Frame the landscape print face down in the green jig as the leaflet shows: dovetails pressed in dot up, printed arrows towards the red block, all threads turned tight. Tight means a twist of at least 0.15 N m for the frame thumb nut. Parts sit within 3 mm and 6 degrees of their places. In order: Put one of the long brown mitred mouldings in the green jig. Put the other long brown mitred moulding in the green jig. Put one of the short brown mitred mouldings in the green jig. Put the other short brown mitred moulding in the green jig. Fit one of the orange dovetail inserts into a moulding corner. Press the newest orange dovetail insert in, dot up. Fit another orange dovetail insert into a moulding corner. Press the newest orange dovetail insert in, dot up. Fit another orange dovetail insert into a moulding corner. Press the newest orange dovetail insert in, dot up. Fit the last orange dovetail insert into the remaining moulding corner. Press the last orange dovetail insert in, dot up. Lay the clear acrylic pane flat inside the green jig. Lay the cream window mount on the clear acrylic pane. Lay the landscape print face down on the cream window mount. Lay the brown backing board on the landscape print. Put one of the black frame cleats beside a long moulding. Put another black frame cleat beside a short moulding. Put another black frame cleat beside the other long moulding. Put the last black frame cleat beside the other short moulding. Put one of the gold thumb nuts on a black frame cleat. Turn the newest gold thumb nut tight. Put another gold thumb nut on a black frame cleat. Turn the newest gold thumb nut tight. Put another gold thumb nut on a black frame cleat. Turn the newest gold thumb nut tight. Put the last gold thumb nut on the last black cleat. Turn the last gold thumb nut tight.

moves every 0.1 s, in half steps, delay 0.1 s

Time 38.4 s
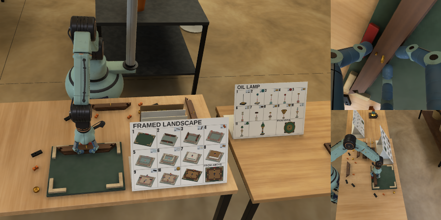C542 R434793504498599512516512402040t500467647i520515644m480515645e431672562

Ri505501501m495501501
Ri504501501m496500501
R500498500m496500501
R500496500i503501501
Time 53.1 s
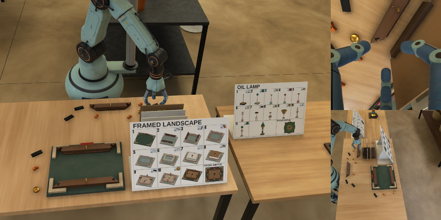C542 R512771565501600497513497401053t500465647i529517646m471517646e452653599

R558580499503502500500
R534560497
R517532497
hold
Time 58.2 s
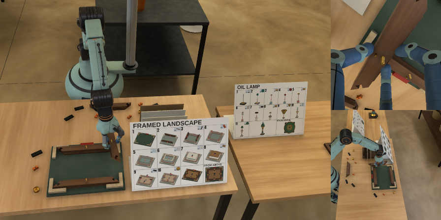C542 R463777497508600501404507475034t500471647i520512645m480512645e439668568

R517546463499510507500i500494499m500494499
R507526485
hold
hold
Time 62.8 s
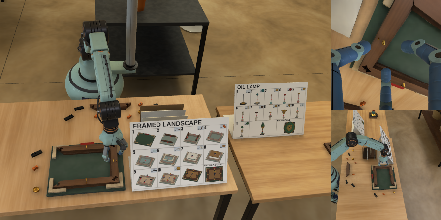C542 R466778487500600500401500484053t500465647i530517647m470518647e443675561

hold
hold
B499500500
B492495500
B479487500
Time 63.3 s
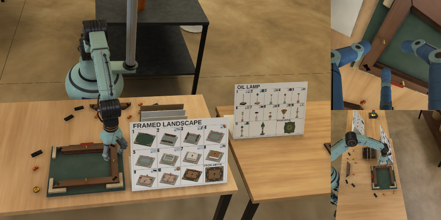C542 R466778487500600500401500484053t500465647i530517647m470518647e443675562

B467479500
B459475499
B459475499
B465479500
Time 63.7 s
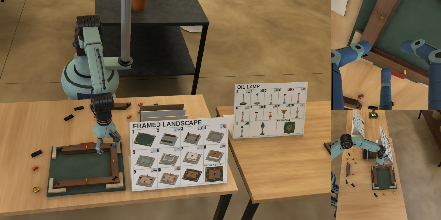C542 R455778499500600500401500484053t500465647i530517647m470518647e433675573

B478486500
B491494500
hold
hold
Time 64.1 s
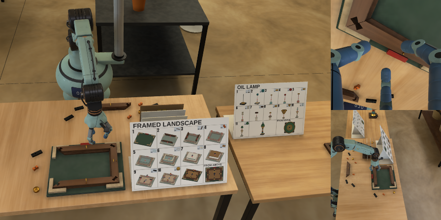C542 R446777509500600500401500484053t500465647i530517647m470518647e424675582

hold
hold
hold
hold
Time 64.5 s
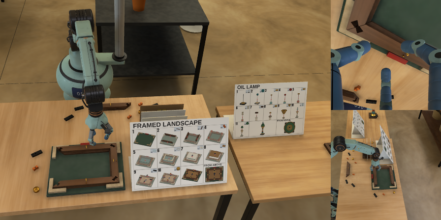C542 R447778508500600500401500484053t500465647i530517647m470518647e425675582

R501498501
R500486511500494500500
R501476527500484500500
R504484561500462500500
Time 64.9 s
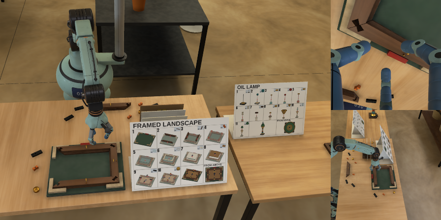C542 R447776509500600500402500483053t500465647i530517647m470518647e425674583

R506502595500442500500
R507514619500430500500
R509518632500422500500
R507520636501418501500
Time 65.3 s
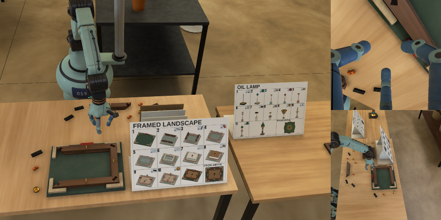C542 R449776528500600500416500446053t500465647i530517647m470518647e424663595

R507524636501418501500
R507526636501418501500
R509526634501418501500
R507526625501424501500
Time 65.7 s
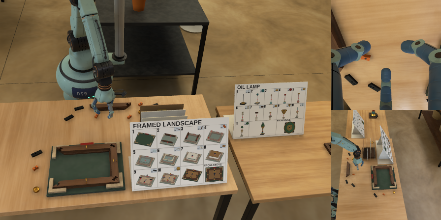C542 R451781557500600499464499407053t500465647i530517647m470518647e422654610

R506526609503434500500
R504528575503456500500
R502530540501476499500
R503520517501490499500
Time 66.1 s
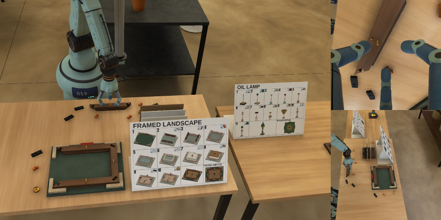C542 R452787581499600499512499401053t500465647i530517647m470518647e421651618

hold
R500500500
hold
hold
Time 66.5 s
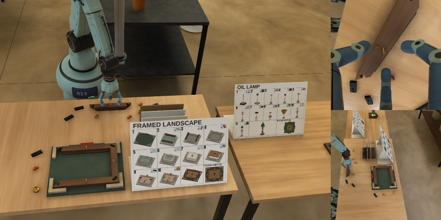C542 R452789583500600499516499401053t500465647i530517647m470518647e422651617

hold
hold
R501500499
hold
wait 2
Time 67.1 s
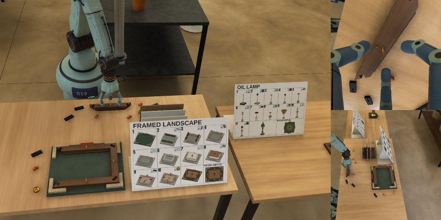C542 R452789583500600499516499401053t500465647i530517647m470518647e422652617

R497516500
R497532500501498501500
R499534501
R500526500
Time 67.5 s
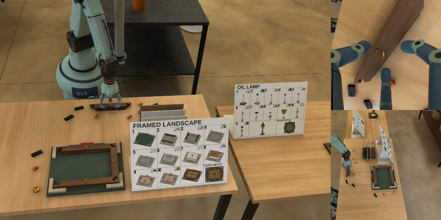C542 R452793583499600500517500401053t500465647i530517647m470518647e425653614

R499514501
hold
hold
R500502500t500506500i495497500m506496500
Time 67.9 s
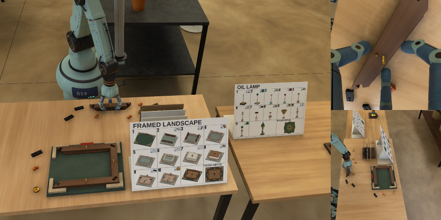C542 R452796583500600500517500401053t500465647i530517647m470518647e426655611

Rt500513500i490494500m511493500
Rt500513500i490494500m508495500
Rt500502499i498499500m502497499
Rt500504497i500500499m505493496
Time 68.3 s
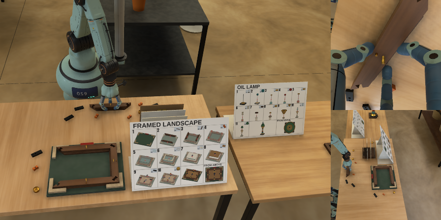C542 R452796583500600500517500401041t500472648i523513647m475517648e426655611

Rt500508496i496497497m509490494
Rt500510496i494497497m511489494
Rm509489495
Ri497497498m507489496
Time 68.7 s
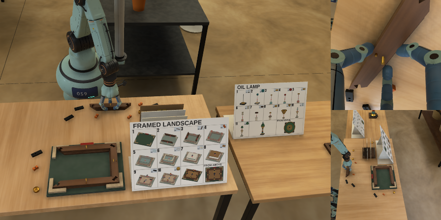C542 R452796583500600500517500401038t500471647i521513645m478516646e427655611

Rt500509497i499496499m506488496
hold
R500496500
R500478497i500496500m506487496
R496462490500496500500
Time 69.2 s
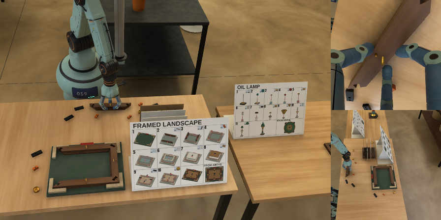C542 R452795583499600500517500401037t500471647i520513644m478516646e426655611

R483458463500484500500
R472466432500472500500i501496500m506488496
R461476403499460501500
R454482385500450503500
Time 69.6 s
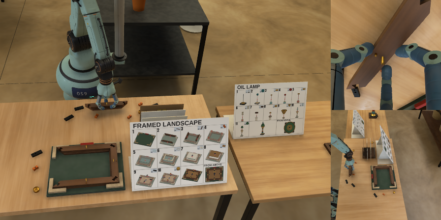C542 R448787572500600500532500405037t500471647i520513645m477515646e421652614

R452484377500448503500i502496499
R450486375500448503500
R450488375500446503500
R450490375499446501500i503495500
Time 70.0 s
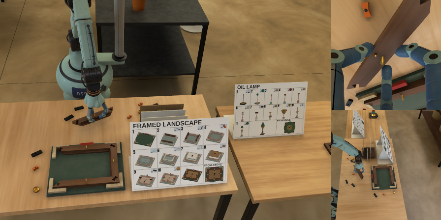C542 R437784545499600501566501425038t500471647i520513645m477515646e419657604

R450492375499448501500
R447492375497446503500
R450494375499446501500
R450496375500446503500
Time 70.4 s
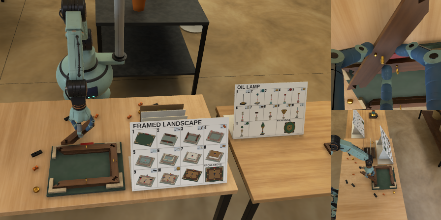C542 R425782518499600500590501457038t500470647i522512645m478515646e416666590

R450498375500446503500
R452500377499448501500
R454508385499452501500
R460516399499456501500
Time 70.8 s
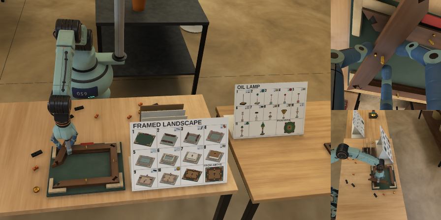C542 R414782491498600501600502496038t500470647i522512645m478515646e412683573

R472526429497468500500
R485530462497482500500
R493518484
hold
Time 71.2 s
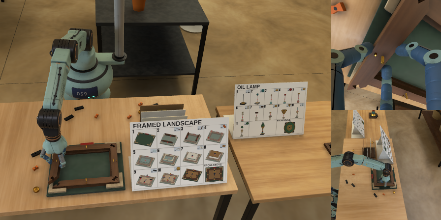C542 R409787478498600501599502516038t500470647i522512645m478515646e409701563

hold
hold
R504504499501494496500
R504510499506488492500
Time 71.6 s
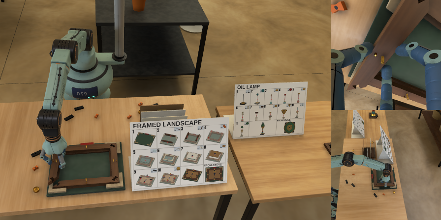C542 R409787478498600500599502517038t500470647i522512645m478515646e409702562

R503512500
R506510500
R507508501
R507508501t500511496m505489497
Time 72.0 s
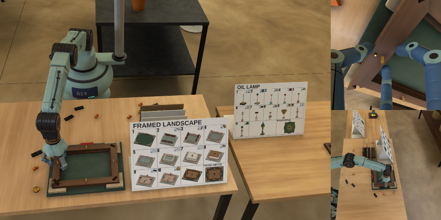C542 R410789478502600503598498521038t500470647i522512645m478515646e408705561

R504510501
R501512499
R500512500
R499512499
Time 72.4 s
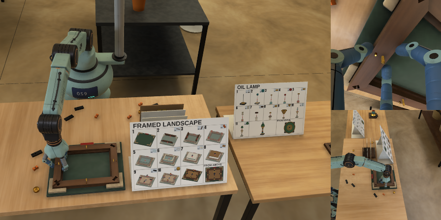C542 R411792478502600503598498521038t500470646i522512645m478514646e409706561

R499510499
hold
R499508499
hold
hold
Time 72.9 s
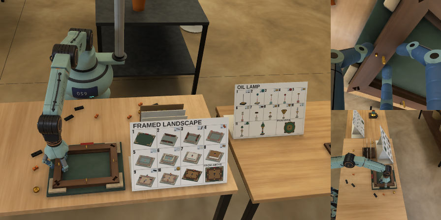C542 R411793478502600502598498521038t500471646i523513645m479515646e409707560

R499504501
R499502501
R497502503
hold
hold
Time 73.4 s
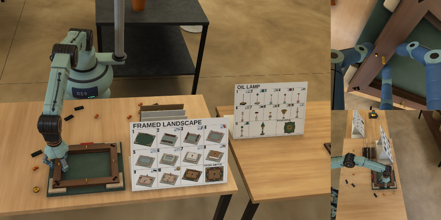C542 R410793478502600503598498521038t500471646i523513645m478515646e409706561

R499502501
R500504500
hold
R500502500
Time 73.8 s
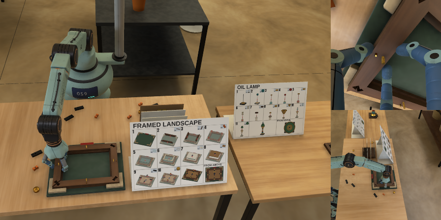C542 R410793479502600503598498521038t500471646i522512645m478515647e409706561

R500502500
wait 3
Rt500505498i500498500m502495498
Rt500501500i499500500m500501500
Rt500498500i502501500m498501500
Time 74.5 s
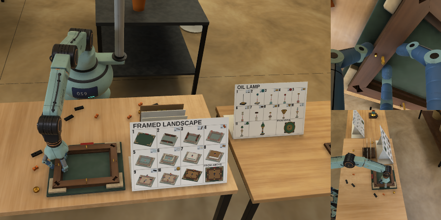C542 R410794479502600503598498521038t500470646i522513645m478515647e409707561

Rt500496500i504502500m496502500
Rt500496500i505502500m495502500
hold
Ri503501501m496502500
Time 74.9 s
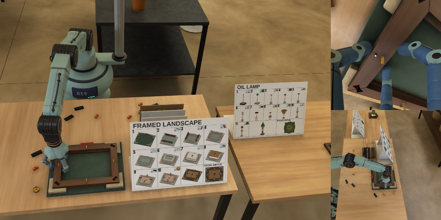C542 R410794479502600503598498521046t500467646i525515645m475517646e409707561

Ri503501501m496501500
Ri502502501m497500500
R500498500
R500496500i501501500
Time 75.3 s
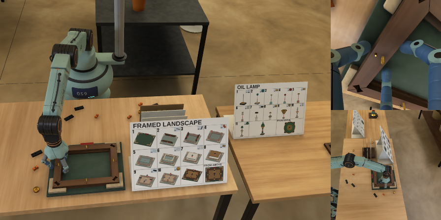C542 R410794479502600503598498521052t500466646i529516646m471518647e409706561

R500496500
R500496500
hold
hold
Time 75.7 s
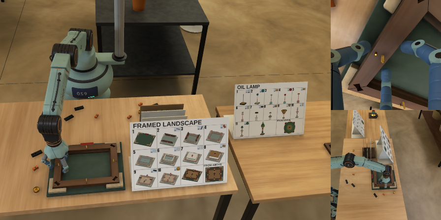C542 R410793479502600503598498521053t500466646i529517646m470518647e409706561

hold
R500480500
R500458500
R500452500
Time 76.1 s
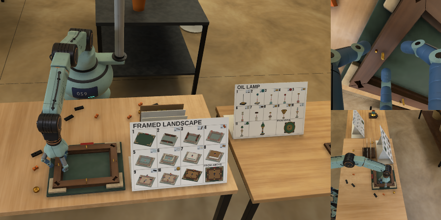C542 R410790478502600503598498521053t500466646i529517646m470518647e409705561

R500462500
R500476497
hold
hold
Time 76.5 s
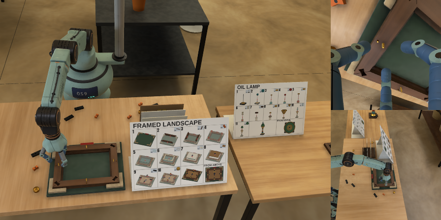C542 R410783478502600503598498521053t500466646i529517646m470518647e409703562

hold
Ri501500500
Rt500493502i506504502m494503502
Rt500478504i519511504m481511504
Rt500463502i532519502m468518502
Rt500463498i534519498m466519498
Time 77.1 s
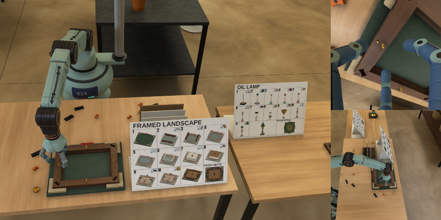C542 R410783478502600503598498521069t500457649i537521649m463522649e409703562

Rt500477497i524513496
Rt500487497
hold
Rm498501499
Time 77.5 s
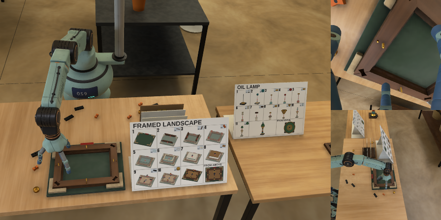C542 R410783478502600503598498521142t500420647i570540647m431540648e409703562

R500498503t500506500i495498500m504498499
R503490506t500513500i489494500m510494500
R507482510500498500500t500512500
R514482520500496500500t500509499i491495499m509495499
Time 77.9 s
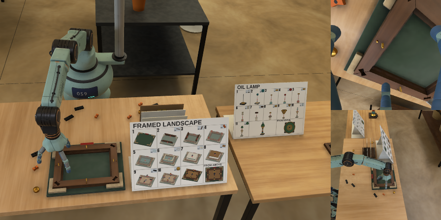C542 R411782479502600503598498521135t500424647i565538647m435538647e409701563

R521486530500494500500t500506500i491495500m509495500
R529494544500492500500t500505500i490494500m509495500
R536500554500492500500t500506500i489494500m510494500
R540502558500490500500t500507500i490494500m510495500
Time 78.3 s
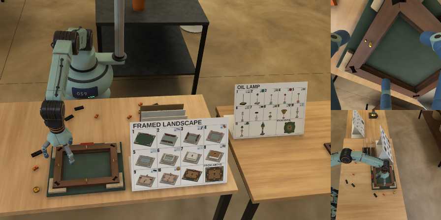C542 R415779485502600502597498526110t500435647i553531647m446531647e411692567

R541502556500490500500t500508500i490494500m510494500
R541504556501490499500t500508500i490494498m510494499
R539504557501490499500t500508500i490494494m510494495
R539504557500490500500t500508500i490494490m510494491
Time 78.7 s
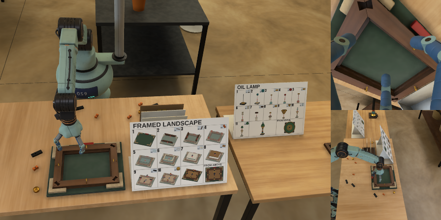C542 R424780498502600502594498533085t500444647i541523646m458524647e415681575

R539504557500490500500t500508499i489494488m511493487
R539504557500492500500t500511495i490494492m510494491
R539504557501492501500t500512491i491495496m509495495
R539506557501490501500t500512489i492495499m509495498
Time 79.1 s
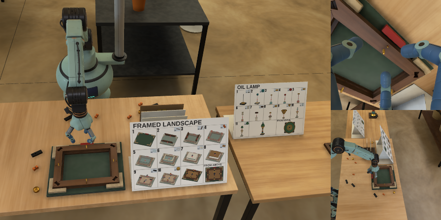C542 R433781510501600501592498539055t500455645i527515634m472516634e418673583

R539506557501490499500t500512490i495497499m510495499
R539506557501490499500t500509495i495497500m505497500
R539506557500490500500t500507498i495498500m504498500
R539506557500490500500t500505500i496498500
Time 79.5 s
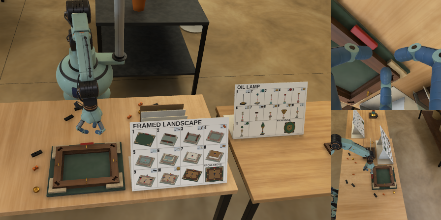C542 R441782523501600502589498546032t500471633i519511633m482510633e422667589

R539506557500490500500t500505500m502499500
R538506555500490500500t500508500
R538506555500490500500t500503499i498499499m502499499
R539504557501492499500t500504498i495497497m505497497
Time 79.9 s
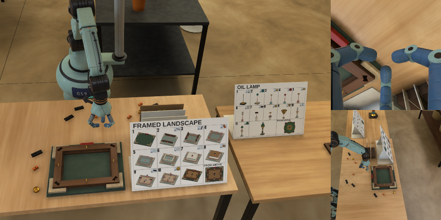C542 R450783535500600501585499553023t500478633i515509633m484509633e425663595

R539506557501492499500t500501499i499499499m501499499
R539506557500490500500t500503499i497498499m503498499
R539506557500490500500t500501501i503501502m497501502
R539506557500490500500
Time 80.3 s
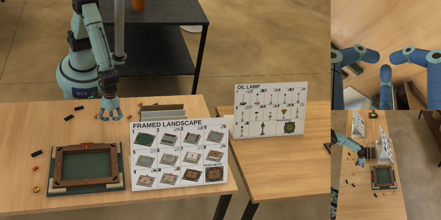C542 R458784548500600501581499559016t500482632i513507631m487507631e427660601

R539506557500490500500i503502501
R538506555501490499500m499501500
R541508556501490499500
R541508556500490500500
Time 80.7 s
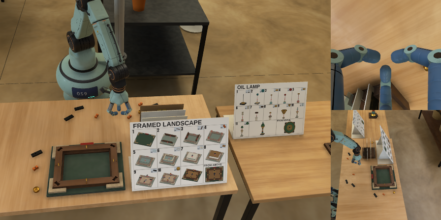C542 R467786560500600501576499565019t500482632i515509632m485508633e430658606

R539506557500490500500
R538506555500492500500
R538508555500492500500
R539508557503490500500
